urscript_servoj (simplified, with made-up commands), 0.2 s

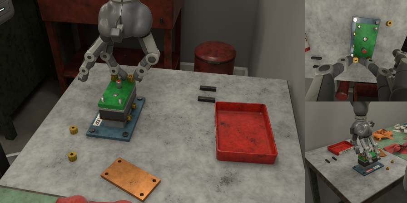R joints 27 33 41 119 -47 46 -163, 517 68 106, 0 0 -100, -99 -15 0, 13, tips 0 -20 175, 30 104 171, 0 16 177, -30 108 170. Torso joints 771. Base. Camera 780 -533 512, -26 75 -60, 95 31 -3
servoj([0.4633, 0.5787, 0.7216, 2.0838, -0.8176, 0.8070, -2.8388])
rq_move(234)
set_thumb([0.000, -0.020, 0.175])
set_index([0.030, 0.104, 0.171])
set_middle([0.000, 0.016, 0.177])
set_ring([-0.030, 0.108, 0.170])
set_torso([0.771])
set_base([0.000, 0.000, 0.0000])

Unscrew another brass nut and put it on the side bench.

servoj([0.3942, 0.5416, 0.6374, 2.0823, -0.7250, 0.7861, -2.5450])
rq_move(227)
set_thumb([0.000, -0.023, 0.175])
set_index([0.030, 0.108, 0.169])
set_middle([0.000, 0.018, 0.177])
set_ring([-0.030, 0.109, 0.169])
set_base([0.000, 0.000, 0.0004])
